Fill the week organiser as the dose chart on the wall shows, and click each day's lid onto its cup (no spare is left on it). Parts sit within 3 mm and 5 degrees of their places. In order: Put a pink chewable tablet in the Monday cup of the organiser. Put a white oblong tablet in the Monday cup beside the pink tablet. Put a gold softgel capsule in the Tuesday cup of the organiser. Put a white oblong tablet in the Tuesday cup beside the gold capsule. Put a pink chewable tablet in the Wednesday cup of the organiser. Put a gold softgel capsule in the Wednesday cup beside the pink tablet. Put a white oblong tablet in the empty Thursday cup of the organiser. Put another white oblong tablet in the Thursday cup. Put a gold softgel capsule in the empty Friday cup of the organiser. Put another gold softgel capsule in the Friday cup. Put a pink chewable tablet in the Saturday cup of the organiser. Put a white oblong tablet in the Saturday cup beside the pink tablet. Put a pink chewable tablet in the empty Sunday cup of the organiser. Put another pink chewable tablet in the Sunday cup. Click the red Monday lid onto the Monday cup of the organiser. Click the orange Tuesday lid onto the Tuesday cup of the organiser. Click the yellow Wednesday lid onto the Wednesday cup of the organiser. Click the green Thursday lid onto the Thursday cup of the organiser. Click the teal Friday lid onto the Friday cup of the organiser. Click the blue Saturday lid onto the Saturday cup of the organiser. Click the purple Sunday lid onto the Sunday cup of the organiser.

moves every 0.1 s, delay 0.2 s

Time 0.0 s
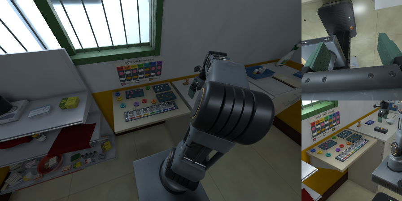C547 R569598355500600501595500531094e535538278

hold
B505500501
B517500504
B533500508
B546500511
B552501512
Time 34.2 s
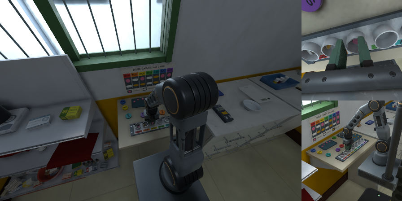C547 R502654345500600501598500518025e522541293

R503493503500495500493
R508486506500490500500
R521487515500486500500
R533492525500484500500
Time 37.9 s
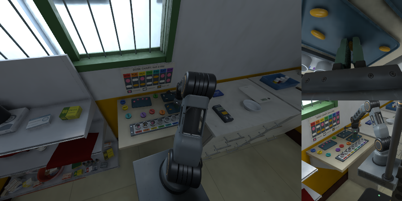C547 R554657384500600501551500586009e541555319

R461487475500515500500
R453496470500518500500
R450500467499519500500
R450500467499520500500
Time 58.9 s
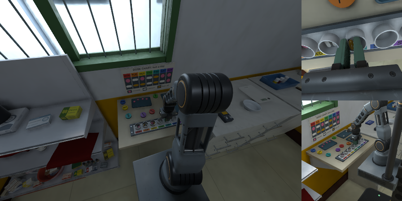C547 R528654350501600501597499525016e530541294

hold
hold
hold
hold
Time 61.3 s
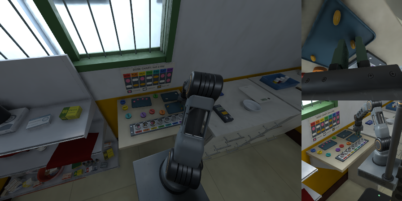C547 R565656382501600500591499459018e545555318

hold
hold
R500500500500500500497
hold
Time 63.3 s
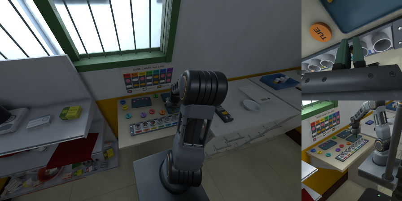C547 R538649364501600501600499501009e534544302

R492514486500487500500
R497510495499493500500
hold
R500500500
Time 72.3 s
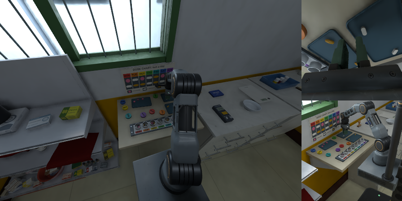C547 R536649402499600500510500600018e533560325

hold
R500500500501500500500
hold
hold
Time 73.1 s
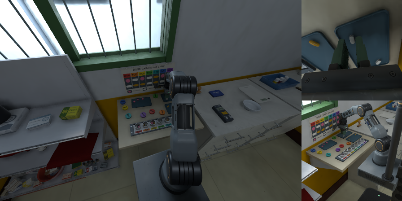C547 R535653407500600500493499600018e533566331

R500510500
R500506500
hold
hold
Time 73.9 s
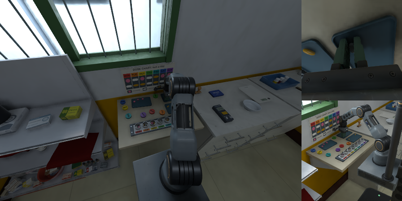C547 R535659407500600500493500600012e533569333

R500500500500500500497
hold
hold
R500489500
R501478497500502500500
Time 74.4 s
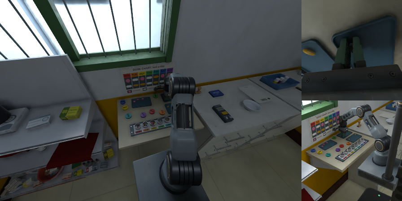C547 R535659407500600500493500600009e533569333

R503475483500510500500
R506479467500521500500
R509488453500532500500
R511496444500540500500
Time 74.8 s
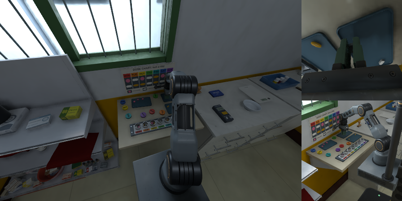C547 R536652404500600500499500600009e533564329

R512499440500544500500
R512499440499544500500
R512501441499545500500
R511504445499544500500
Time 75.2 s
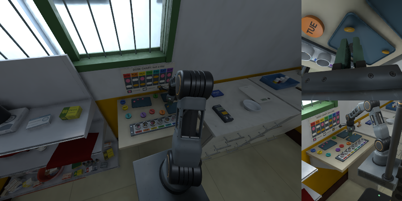C547 R540649381500600502553499585009e535550312

R507510459499536500500
R504515478499526500500
R502511492499515499500
hold
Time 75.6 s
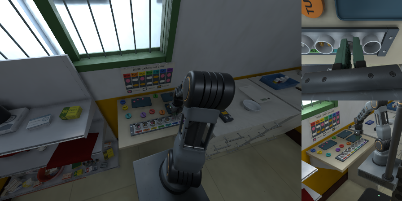C547 R544651359500600501593500537009e535543299

R500500499
hold
R500500500500500500509
hold
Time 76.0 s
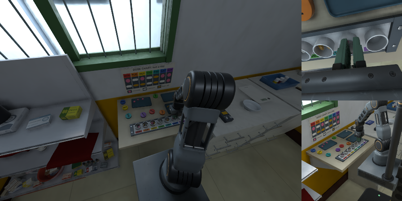C547 R545654356501600501597499525009e536543299

hold
hold
hold
hold
hold
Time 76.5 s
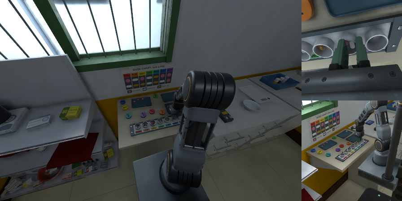C547 R545654356501600501597499525018e536543299

hold
hold
R498492502500500500507
R493485506
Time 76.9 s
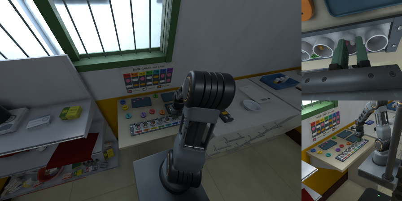C547 R545654356501600501597499525018e536543299

R481486515
R468492526
R459497532
R456499535
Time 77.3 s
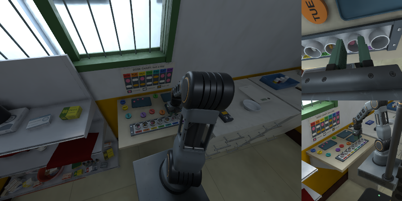C547 R539649361501600501597499525025e534542298

R455501535
R455501535
R455501535
R456501536
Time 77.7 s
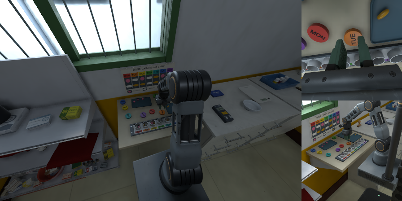C547 R520648376501600500597499525025e528547308

R456501536
R456500535
R456501535
R459503533
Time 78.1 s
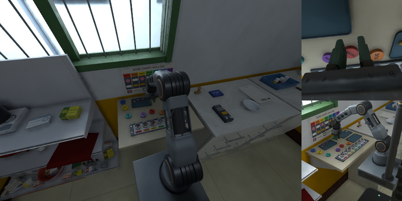C547 R500648392501600500597499525025e519556319

R469506524
R480508515
R491506508
hold
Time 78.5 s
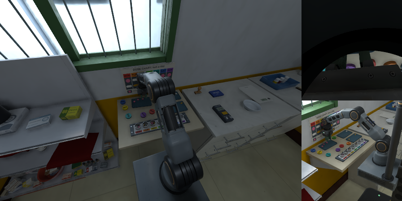C547 R485650403501600500597499525025e511568329

hold
hold
hold
R500508500
R500515500500499500500
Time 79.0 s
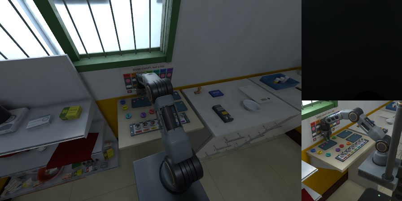C547 R483651405500600500597500525025e509571331

R500517500
R500515500500500500497
R500511500
R500506500
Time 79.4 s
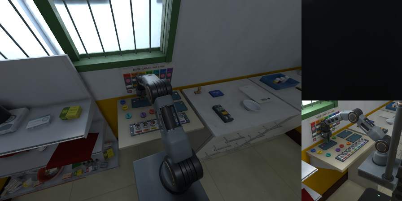C547 R483656405500600500597500526025e509573332

hold
R500501500500500500497
R500500500
R500500500500500500497
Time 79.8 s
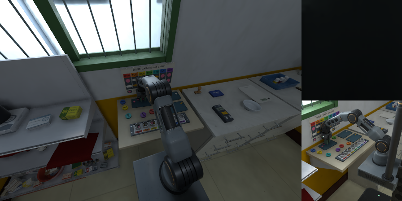C547 R483659405500600500597500525022e509574333

hold
R500500500500500500497
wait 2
R501489500
R503479499
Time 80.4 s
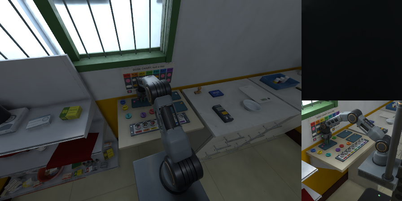C547 R483659405500600500597500525016e509574333

R512476491
R524479483
R537486475
R545495469
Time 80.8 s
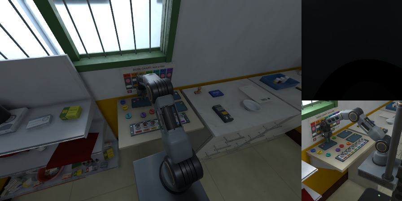C547 R485652403500600501597500525016e511569330

R548499467
R549500467
R549500467
R548500467
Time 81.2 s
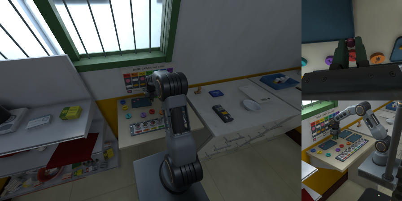C547 R504649391500600501597500525016e520556320

R548499466
R548500466
R548500467
R549500467
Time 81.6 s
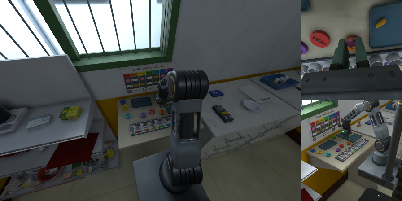C547 R525649376500600501597500525016e529548309

R548501468
R544504470
R531510479
R517514489
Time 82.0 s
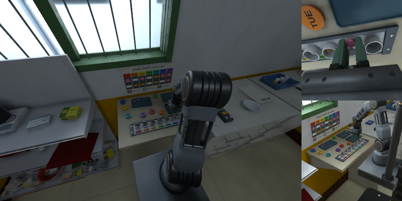C547 R546649362500600501597500525016e536543299

R507511496
R502504499500500500500
hold
hold
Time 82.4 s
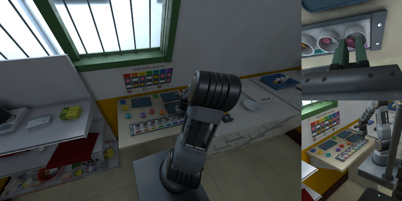C547 R555654355500600501597499525016e539543299

R501500501500500500509
hold
R500500500
hold
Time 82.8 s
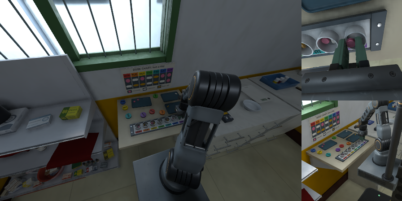C547 R555654355500600501597500525016e539543299

hold
hold
hold
hold
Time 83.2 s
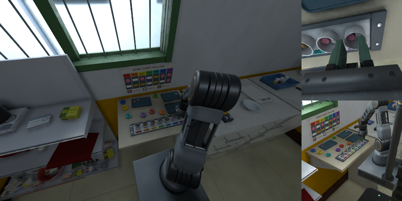C547 R555654355500600501597500525025e539543299

R497491502
R492484505500499500500
R477486513
R462492522500499500500
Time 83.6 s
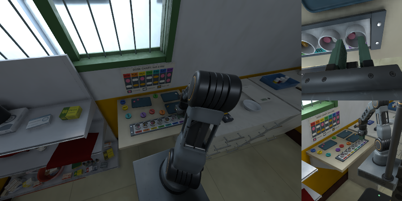C547 R554651356500600501597500525025e539543298

R454497528
R451500529500499500500
R450501529
R448501529500499500500
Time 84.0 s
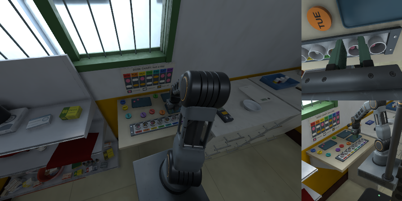C547 R538648366501600501596499527025e534543300

R449501529500498500500
R449501530
R450501530500499501500
R449500530
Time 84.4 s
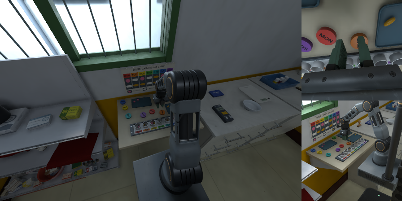C547 R515648378501600500596499529025e526548310

R449501530500499501500
R450501529
R450502529501499500500
R453502528501499500500
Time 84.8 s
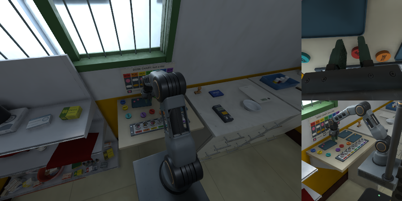C547 R493648391500600500595500530025e516557320

R464506521
R478509513500499501500
R490506507
hold
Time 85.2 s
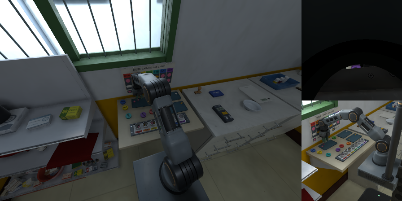C547 R475650401501600500595499531025e507569328

hold
R500500500
R500502500
R500508500
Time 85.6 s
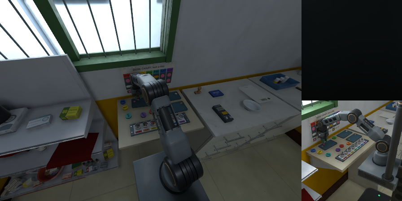C547 R473651403500600500595500532025e505572330

R501515500
R500517500
R500514500500500500497
R500510500
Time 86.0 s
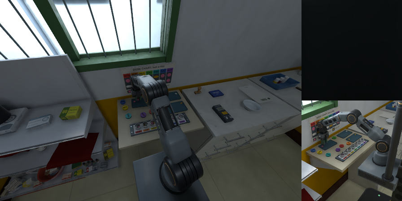C547 R473655403500600500595500532025e505573331

R500506500
R500502500
hold
R500500500500500500497
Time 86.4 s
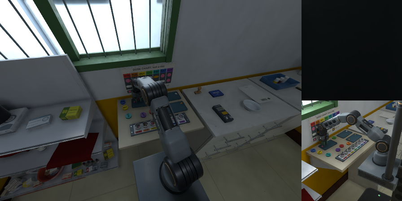C547 R473659403500600500595500532022e504575332

hold
R500500500500500500497
hold
R500500500500500500497
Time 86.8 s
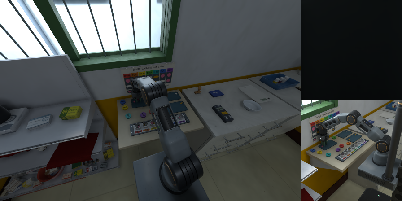C547 R473659403500600500595500532017e504575332

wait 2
R501489500
R503479499
R513476493
R525480486
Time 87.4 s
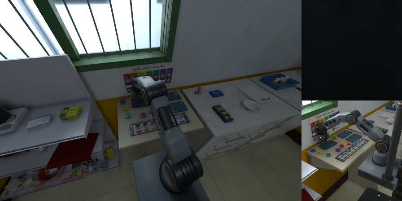C547 R474656403500600500595500532016e504575331

R537487480
R546495475
R550499473
R551499473
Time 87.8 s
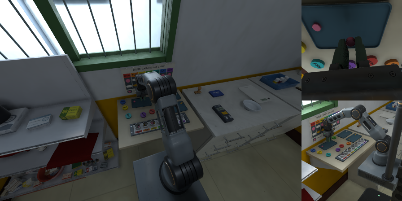C547 R486649396500600501595500532016e511564325

R551499473
R551500472
R551500472
R551500473
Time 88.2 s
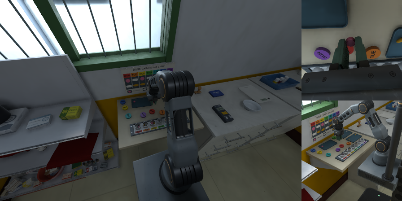C547 R509649384500600501595500532016e521553316

R550500474
R551500473
R551499473
R550500473
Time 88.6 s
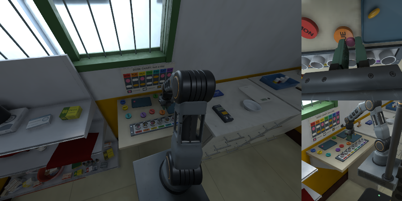C547 R531649371500600501595500532016e530547307

R549502474
R546505476
R533510483
R518514491
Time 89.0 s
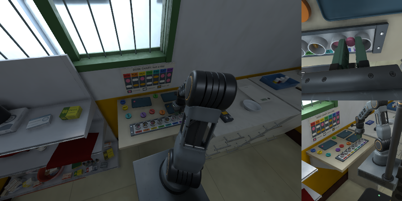C547 R553650360500600501595500532016e537543299

R507510497
hold
hold
hold
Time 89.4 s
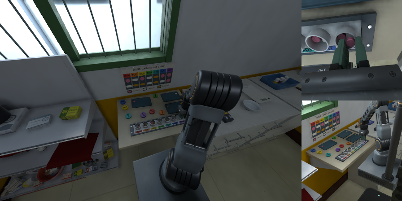C547 R560654356500600500595500532016e541544300

hold
hold
R500500500500500500509
hold
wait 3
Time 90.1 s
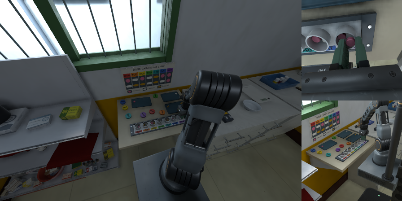C547 R560654356500600500595499532016e541544300

hold
hold
hold
R496492502500493500530
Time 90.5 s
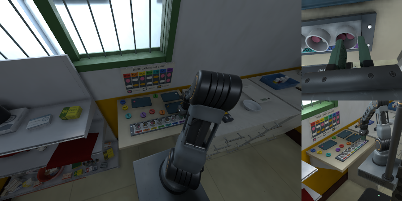C547 R560654356500600500595499532025e541544300

R488485504500484500500
R471487509500476500500
R455493513500470501500
R446497516500468501500
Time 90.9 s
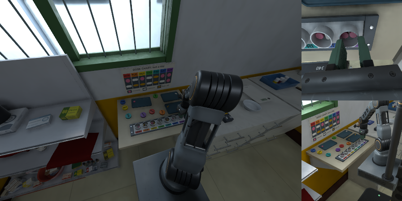C547 R557650357501600500591499542025e539543298

R443500516500468500500
R442501517500468500500
R442501517500468501500
R443501517500468501500
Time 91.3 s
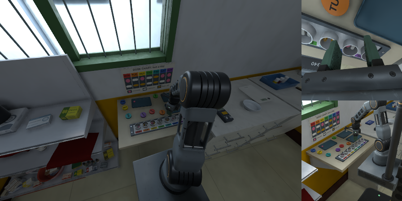C547 R535649363501600500562499579050e532543300

R445502516500468501500
R458506512500473501500
R474508508500481501500
R487506504500490501500
